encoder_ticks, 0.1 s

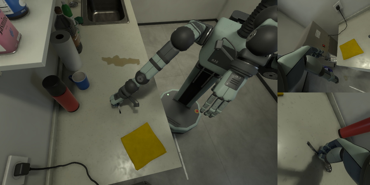R joints 119 -1 -20 83 4 -14 30, 584 -378 18, -17 -3 -99, 77 -63 -11, 0, tips 13 36 103, 19 45 104, 5 44 105, -8 34 50. L joints 157 -9 51 71 56 -42 -8, 515 -29 373, 0 0 -100, -100 0 0, 81, tips 13 10 103, 18 -89 104, 3 -89 105, -11 -90 102. Torso joints 756. Camera 822 -136 755, -44 -22 -87, -55 83 7
3403,2033,1816,2998,2091,1886,2387,0,13,36,103,19,45,104,5,44,105,-8,34,50,3836,1948,2626,2860,2689,1575,1959,81,13,10,103,18,-89,104,3,-89,105,-11,-90,102,756

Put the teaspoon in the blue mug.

3403,2033,1816,2996,2091,1883,2386,0,14,41,102,19,44,104,5,42,104,-8,35,49,3836,1948,2625,2859,2689,1574,1959,81,13,10,103,18,-89,104,3,-89,105,-11,-90,102,756
